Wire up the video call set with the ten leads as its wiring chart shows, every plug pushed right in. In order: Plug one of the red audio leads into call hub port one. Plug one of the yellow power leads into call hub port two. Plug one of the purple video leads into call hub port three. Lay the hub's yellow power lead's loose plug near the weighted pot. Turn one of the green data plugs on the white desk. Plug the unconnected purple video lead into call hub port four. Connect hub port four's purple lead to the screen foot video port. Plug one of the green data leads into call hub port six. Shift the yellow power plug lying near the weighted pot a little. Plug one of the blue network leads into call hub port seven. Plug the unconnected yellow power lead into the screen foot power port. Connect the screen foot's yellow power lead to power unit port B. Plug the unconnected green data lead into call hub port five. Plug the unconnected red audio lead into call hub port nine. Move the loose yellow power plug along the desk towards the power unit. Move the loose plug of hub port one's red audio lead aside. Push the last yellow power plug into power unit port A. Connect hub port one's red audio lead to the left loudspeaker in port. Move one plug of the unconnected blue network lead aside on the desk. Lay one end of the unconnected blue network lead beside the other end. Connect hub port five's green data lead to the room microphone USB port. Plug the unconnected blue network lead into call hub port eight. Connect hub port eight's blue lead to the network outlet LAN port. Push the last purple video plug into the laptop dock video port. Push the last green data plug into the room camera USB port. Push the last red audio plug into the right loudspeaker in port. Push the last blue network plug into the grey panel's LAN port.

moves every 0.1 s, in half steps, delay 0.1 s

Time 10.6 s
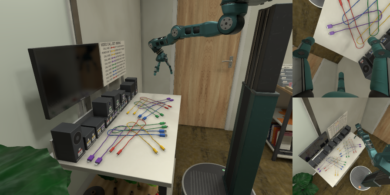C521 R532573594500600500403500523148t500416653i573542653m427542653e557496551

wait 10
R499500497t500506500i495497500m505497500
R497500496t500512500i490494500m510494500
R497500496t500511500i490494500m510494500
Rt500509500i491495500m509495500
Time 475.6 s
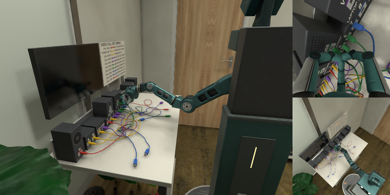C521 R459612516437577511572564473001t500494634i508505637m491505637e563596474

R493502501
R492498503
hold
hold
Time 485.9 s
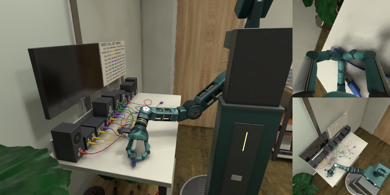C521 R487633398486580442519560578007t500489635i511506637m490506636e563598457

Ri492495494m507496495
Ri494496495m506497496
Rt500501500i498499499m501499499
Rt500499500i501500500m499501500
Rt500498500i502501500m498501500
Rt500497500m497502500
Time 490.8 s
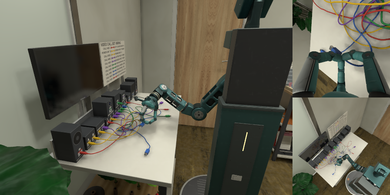C521 R496616456465580451546560565000t500494634i509505637m492505637e581612480

R505496595501530498500
R503496596500532500500
R503496596500530500500
R504494594502530501500
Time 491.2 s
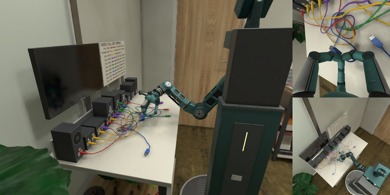C521 R497615477455580460560560553000t500494634i509505637m492505637e585613486

R502494593502530501500
R503496591500530500500
R500496592500532500500
R494494591500534500500
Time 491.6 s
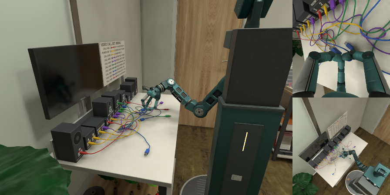C521 R498614498447580471570560538000t500494634i509505637m492505637e588613491

R481496589502538501500
R470498590501544503500
R462508588502548505500
R458520586502548505500
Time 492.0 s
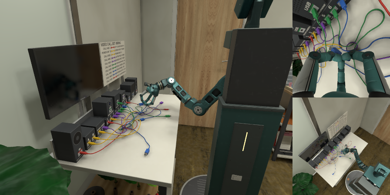C521 R494613518441579487578561516000t500494634i509505637m492505637e588612495

R455534583502548505500
R454544577502544505500
R455544562502534505500
R454538546503524504500
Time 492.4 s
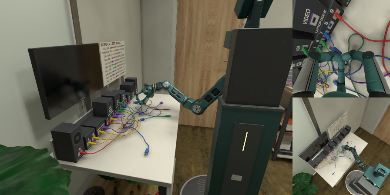C521 R484620537437577508576563489000t500494634i509505637m492505637e585610496

R452528527502514501500
R452520516
R462512508
R476506503
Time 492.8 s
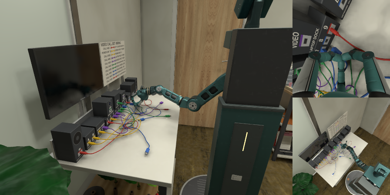C521 R474627545438577516574564481000t500494634i509505637m492505637e578605498

R490502502
R497500501
R500500500
hold
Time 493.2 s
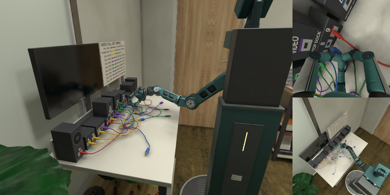C521 R471628546438576516574564481000t500494634i509505637m492505637e576602498

R498500499
R490498502491500495500
R482496504484500492500
R486498506
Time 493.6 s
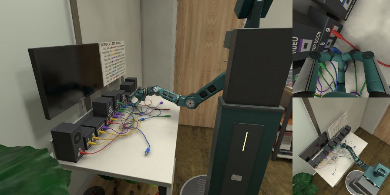C521 R470628546439578514575563479000t500494634i509505637m492505637e574601499

R492502503496502498500
R494502499
R495502497
R496504498
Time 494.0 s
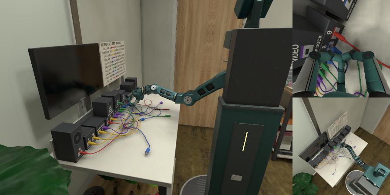C521 R467628546441580511576560475000t500494634i509505637m492505637e571597501

R496504500
R493500501
R492496503
hold
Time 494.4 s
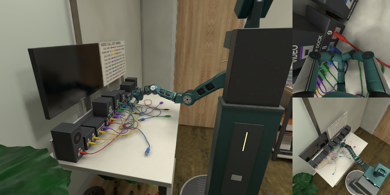C521 R467628546441580511576560475000t500494634i509505637m492505637e570596501

hold
hold
Rt500511492i480489482m520488481
Rt500512491i480488481m521488480
R494500504
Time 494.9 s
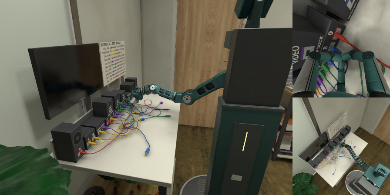C521 R466628546441580511576560475000t500494634i509505637m492505637e570596501

R491500504
R488498505
R487498504
R485498503
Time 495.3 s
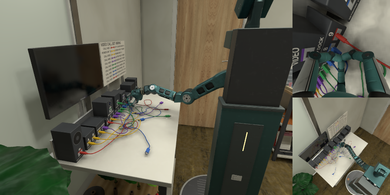C521 R465628547441580511576560475000t500494634i509505637m492505637e569594502

R480498503
R478498504
R479498505
R482498504
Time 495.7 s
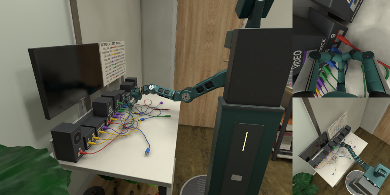C521 R464628547441580511576559475000t500495634i509505637m491505637e567592503

hold
hold
hold
R490498502t500511492
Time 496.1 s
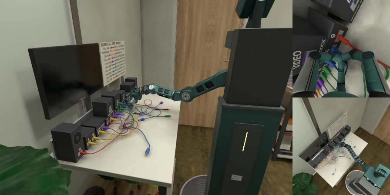C521 R464628547441580511576559475000t500495634i509505637m491505637e567591503

R497498501t500506495i485492486m515491486
R497500501t500495500i498499495m503498495
Rt500488503i507504499m493504499
Rt500486504i508505500m492505500
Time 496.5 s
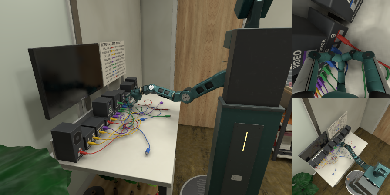C521 R464628547441580511576560475002t500493633i509505636m491505636e568593502

Rt500488503i508505501m491505501
Rt500495501i506504501m496502501
Rt500499500
Ri503502501m498501501
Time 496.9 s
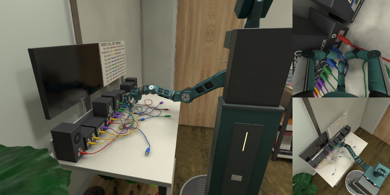C521 R464628547440580511576560475022t500480636i517510636m484509636e568593502

Rt500500501
R503498499
R507494499i501500501
R515484497t500500499i500500501
R526474493t500501499
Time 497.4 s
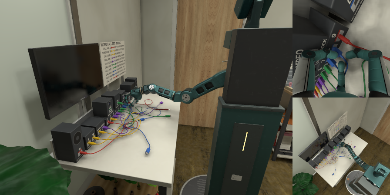C521 R465627547441580511576560475024t500480637i519511637m483510637e568593502

R543466491i499499500m501500500
R558458487i498499500
R566456484i498499499
R568456485
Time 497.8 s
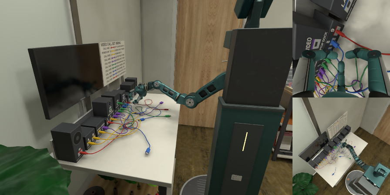C521 R475619544440580511576560475022t500481636i517510637m483510637e575601500

R558464487
R540476491
R522486496
hold
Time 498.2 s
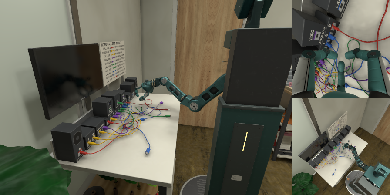C521 R486612542440579511576560475021t500481636i517510636m483510637e582607498

hold
hold
hold
B504500500
B517500500
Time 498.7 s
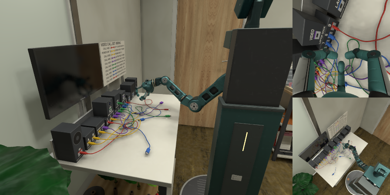C521 R486612542441580511576560475021t500481636i517510636m483510637e582607498

B532500500
R503502508 B544500500
B549500500
B546500500
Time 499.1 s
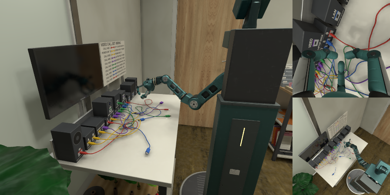C521 R489611553441580511576560475021t500481636i517510636m483510637e585607510

B535500501
B519500501
hold
hold
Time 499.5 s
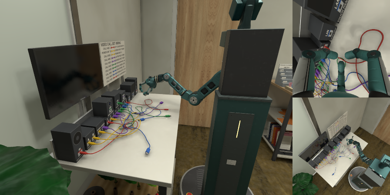C521 R493612569441580510576560475021t500481636i517510636m483510637e588607525

hold
hold
hold
hold
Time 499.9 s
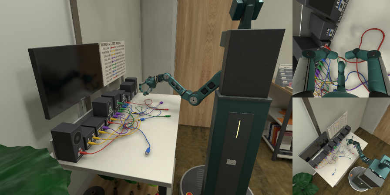C521 R492612568441580511576560475021t500481636i517510636m483510637e588607525

hold
hold
hold
R501500498
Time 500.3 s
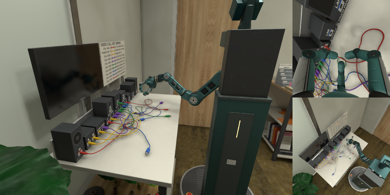C521 R493612568441580511576560475021t500481636i517510636m483510637e588607525

R501500485500496500500
R502498465500488500500
R506496440502480501500
R509496417502474501500
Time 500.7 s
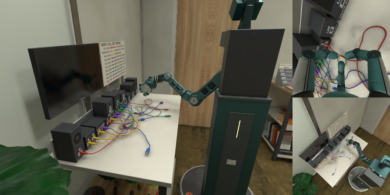C521 R493611565440580508577560479021t500481636i517510636m483510637e589608523

R509498403500470500500
R508500396500468500500
R507502394500466500500
R507502394500466500500
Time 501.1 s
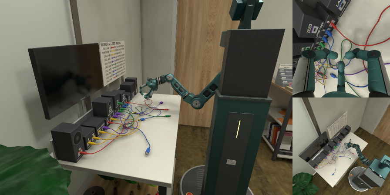C521 R494611544439579496580561496021t500481636i517510636m483510637e591612518

R509504395500466500500
R509504395499466502500
R508506396499468502500
R507506398502468501500
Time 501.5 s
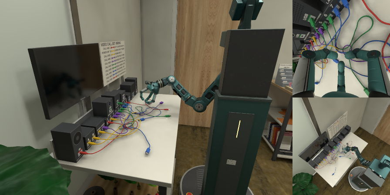C521 R496612520442579482577561517021t500481636i517510636m483510637e593614511

R507508398500468500500
R508508396500466500500
R508510396500466500500
R507512394500466500500
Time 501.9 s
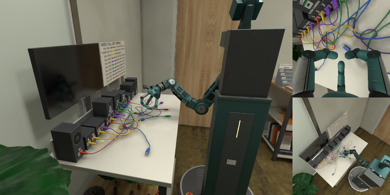C521 R498613497447579469571561536021t500481636i517510636m483510637e593616506

R506512395500468500500
R507512398501468503500
R507514398501468503500
R508514396500468500500
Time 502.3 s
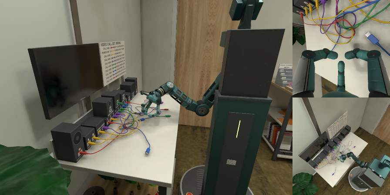C521 R500616473456579458559561553021t500481636i517510636m483510637e591615500

R508514396500468500500
R507518394500466500500
R507518394500466500500
R506520395500468500500
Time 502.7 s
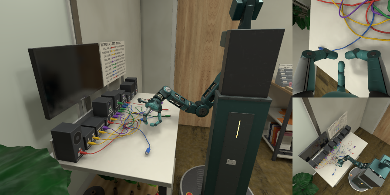C521 R501620450468580449544561566021t500481636i517510636m483510637e587613493

R506520400501470503500
R506518409501472503500
R506514431500478500500
R505510455500486500500
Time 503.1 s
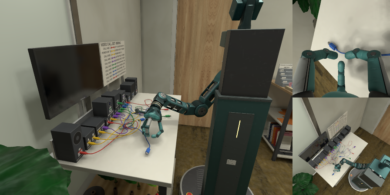C521 R503624427480580443527560575021t500481636i517510636m483510637e581608485

R502504479
R500500496500498500500
hold
hold
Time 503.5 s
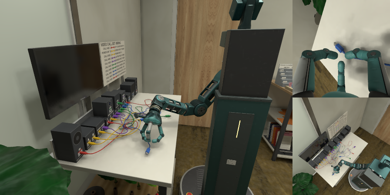C521 R504626421484580442522560577021t500481636i517510636m483510637e579606482

R498510490500504500500
R495520479500506500500
R495528475500506500500
R496530478499506502500
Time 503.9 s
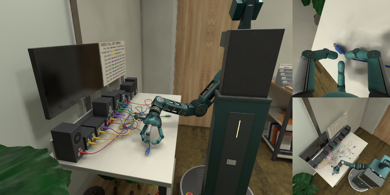C521 R503628419483580443524560577021t500481636i517510636m483510637e580607481

R497526487
R500516496498502499500t500502500i498499500m503499500
R500510500t500504500i496498500m504497500
Rt500499500i496498500m505497500
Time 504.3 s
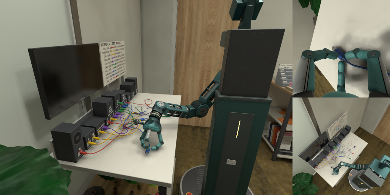C521 R502633416481580443526560575020t500482636i516509636m484509637e581607480

Ri496498500m505497500
R502504496i496498500m505497500
R500504496i496498500m505497499
Ri501500500m505497499
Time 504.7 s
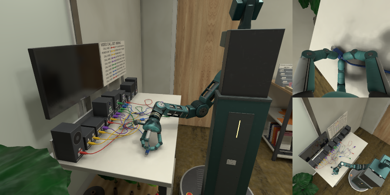C521 R502633416481580443526560575013t500481636i512507636m490506637e581607480

R499502497500500500500t500503499i498499499m503498498
R500502496t500508496i492495494m509495493
Rt500512493i486492489m514492487
Rt500511493i483490486m516491485
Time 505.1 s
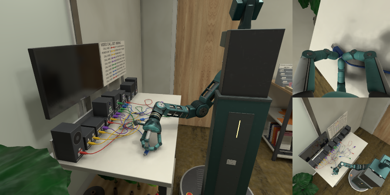C521 R502634416481580443526560575008t500484635i510506636m492504636e581607480

hold
Rt500505499m517490486
Ri483490487
hold
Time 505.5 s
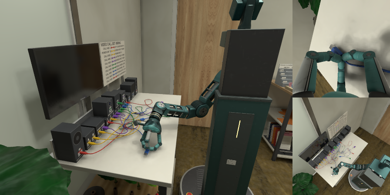C521 R502634415481580443526560575001t500492630i509505636m493504636e581607480

Rt500501500i488493490m511493489
Rt500495503i498499496m501500496
Rt500490505i505503500m493504499
Rt500490505i507504500m492505500
